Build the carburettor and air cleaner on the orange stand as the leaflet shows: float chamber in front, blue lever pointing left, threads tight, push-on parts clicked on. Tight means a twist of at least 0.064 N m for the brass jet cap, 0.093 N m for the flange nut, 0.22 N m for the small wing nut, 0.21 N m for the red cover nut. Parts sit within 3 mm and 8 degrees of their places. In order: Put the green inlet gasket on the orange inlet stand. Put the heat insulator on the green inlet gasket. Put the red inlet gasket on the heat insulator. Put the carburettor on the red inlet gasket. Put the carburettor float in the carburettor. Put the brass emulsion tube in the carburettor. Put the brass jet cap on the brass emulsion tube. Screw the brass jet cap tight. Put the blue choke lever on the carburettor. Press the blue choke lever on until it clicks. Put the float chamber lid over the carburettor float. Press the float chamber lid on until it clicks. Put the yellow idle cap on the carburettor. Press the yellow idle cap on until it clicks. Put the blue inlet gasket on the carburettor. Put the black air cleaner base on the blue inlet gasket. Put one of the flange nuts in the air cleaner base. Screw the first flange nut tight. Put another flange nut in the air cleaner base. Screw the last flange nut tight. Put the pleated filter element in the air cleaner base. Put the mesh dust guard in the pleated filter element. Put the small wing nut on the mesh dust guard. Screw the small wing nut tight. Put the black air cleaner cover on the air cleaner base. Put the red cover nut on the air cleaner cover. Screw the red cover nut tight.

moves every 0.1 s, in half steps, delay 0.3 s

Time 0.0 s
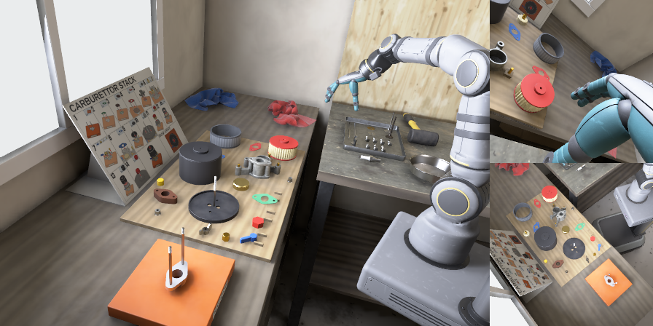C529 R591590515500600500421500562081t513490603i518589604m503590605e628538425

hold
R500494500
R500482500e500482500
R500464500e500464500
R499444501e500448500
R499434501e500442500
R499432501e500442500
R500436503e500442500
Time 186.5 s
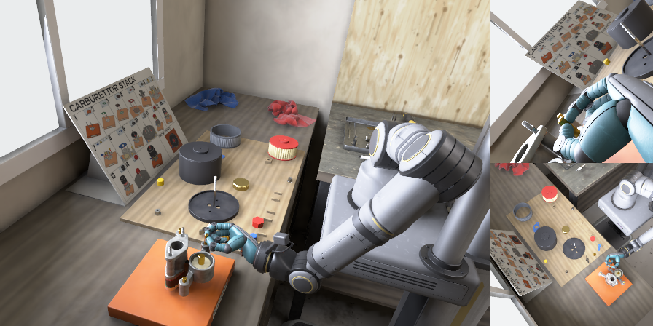C529 R494624388403493477477508597000t514529590i517544592m505538555e581560363

Rt500499500i500501500
Rt500498500i500502500
Rt500497500i500503500
Rt500497500i500503500
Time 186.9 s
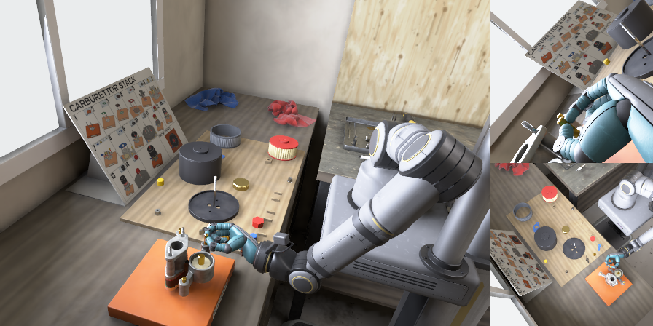C529 R494624388403493477477508597000t514529591i516544592m505538554e581560363

Rt500496500i499507500m500499503
Rt500499500i499506499m500500505
Rm500499506
Rt500502500
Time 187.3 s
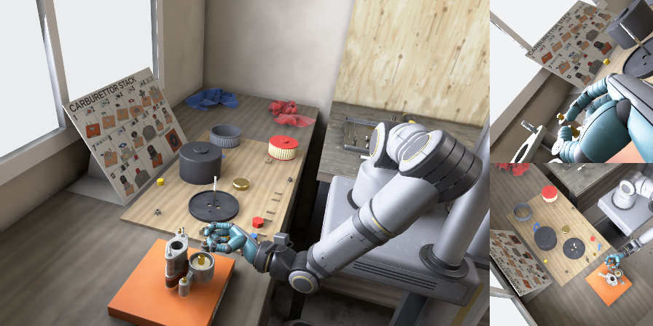C529 R494624388403493477477508597005t514526591i516548592m505538555e581560363

R498496501m500500503
R498490501m500500502
R499478503
R501462502
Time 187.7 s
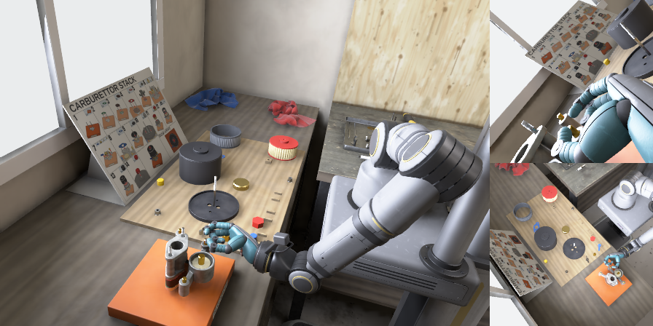C529 R494624388403493477477508597007t514526591i515553592m505536561e581560363

R501454502
R501456502
R499466503
hold
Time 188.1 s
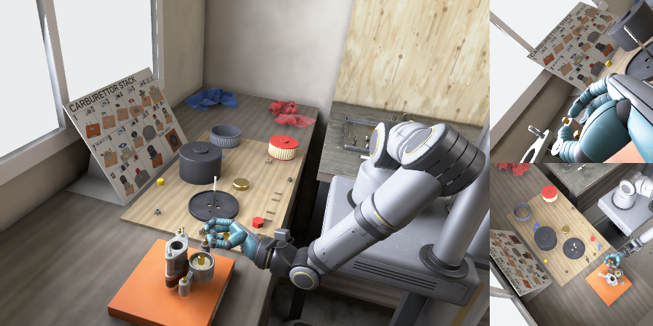C529 R494621388403493477477508597006t514526591i515553592m505536562e582558364

hold
hold
R499498503
hold
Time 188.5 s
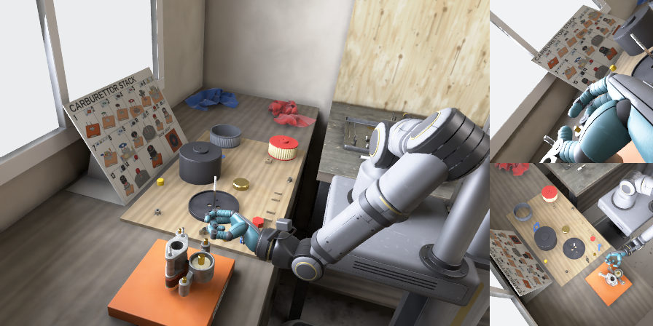C529 R494616388403493477477508597006t514526591i515553592m505536562e583552366

hold
Rt500499501i499501502
Rt501494506i498508509
Rt500480513i497521513
Rt499470512i498530510
Rt500472507i500525503
Rt499482501i501515499
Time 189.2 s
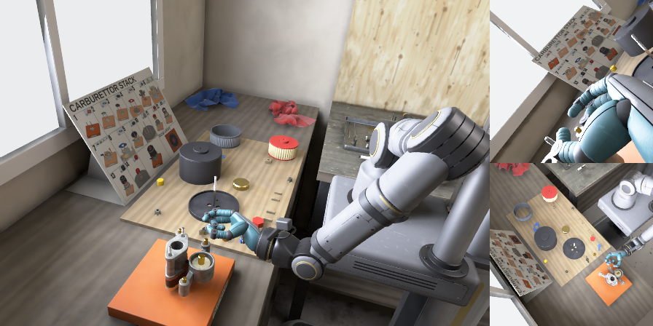C529 R494616388403493477477508597012t515523594i514558598m505536562e583552366

Rt499491498
hold
hold
hold
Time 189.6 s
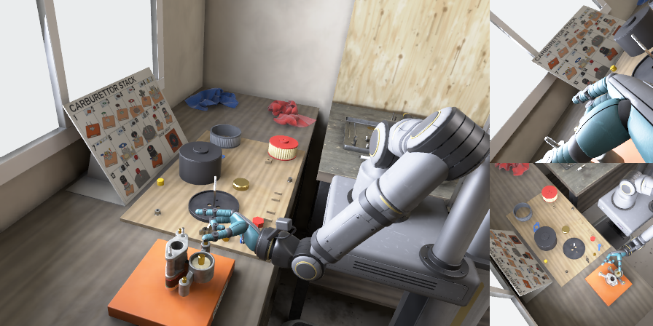C529 R494616388403493477477508597057t514492604i513587604m505536562e583552366

R495496510508490477500t500503501i500494501e508470516
R490494519517482457500t500509502i500488502
R489492526526472440500t500513501i500484501
R490494530530468434500t500512501i500487501
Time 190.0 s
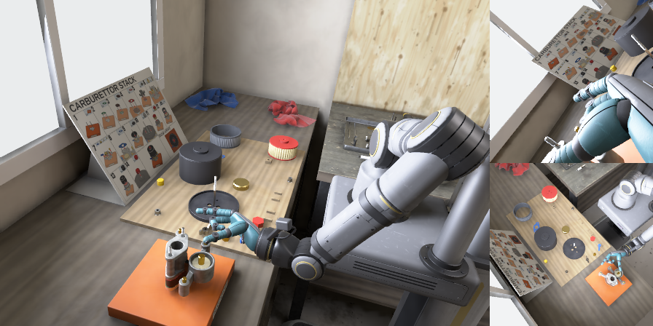C529 R494616388403493477477508597061t513490603i513589604m505536562e583552366

R490496530533466436500t500508500i500489500
R493496531534464437500t500506500i500489500
R494496528536462443500t500508500i500490500
R496494527537460447500t500509500i500495500
